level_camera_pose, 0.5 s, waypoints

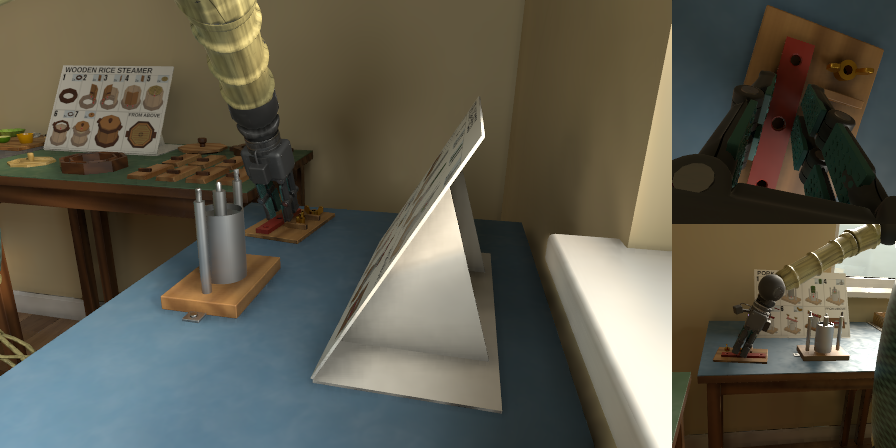R -108 292 977, 14 91 38, 94 0 -35, 26. Base. Camera 329, 0 32 95, 100 0 0
R473573494514591538594500465026 B500500500

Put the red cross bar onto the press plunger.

R463539466512591539596500470000
